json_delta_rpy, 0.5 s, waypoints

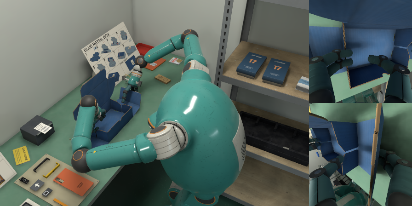R 431 -276 50, 14 65 -75, -11 -74 -66, 81, tips 0 -49 145, 12 49 147, -12 48 147. L 486 -34 71, 10 -38 -92, -25 -90 35, 32, tips 0 25 130, 12 -25 131, -12 -24 131. Base. Camera -188 1023 1201, 26 -73 -63, -95 -33 -1

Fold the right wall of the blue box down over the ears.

{"right": {"position": {"x": 2.6, "y": 29.2, "z": 35.2}, "rotation": {"roll": -0.9, "pitch": -6.1, "yaw": -0.1}, "grip": 0.63, "thumb": {"thumb_x": 0.0, "thumb_y": 0.1, "thumb_z": -0.2}, "index": {"index_x": 0.0, "index_y": -1.2, "index_z": 0.1}, "middle": {"middle_x": 0.0, "middle_y": -0.9, "middle_z": 0.1}}, "left": {"position": {"x": -1.1, "y": 0.8, "z": -14.5}, "rotation": {"roll": -0.8, "pitch": 1.2, "yaw": 0.1}, "grip": 0.32, "thumb": {"thumb_x": 0.0, "thumb_y": 0.7, "thumb_z": 0.0}, "index": {"index_x": 0.0, "index_y": -9.1, "index_z": 4.0}, "middle": {"middle_x": 0.0, "middle_y": -6.5, "middle_z": 3.8}}}
